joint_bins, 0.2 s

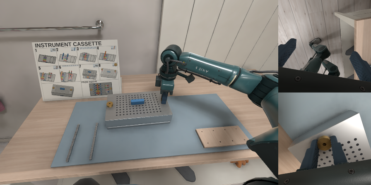R joints 67 54 -65 100 -102 98 161, 469 -285 908, 0 0 -100, -88 48 0, 25. L joints 112 101 -101 127 -87 102 -101, 287 423 982, 0 1 -100, 79 -62 0, 110. Torso joints 372. Base. Camera 109 -30 1309, 71 -27 -65, -35 -94 0

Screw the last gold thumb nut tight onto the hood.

128 128 128 128 128 128 133 0 128 128 128 128 128 128 128 255 128 128 128 128
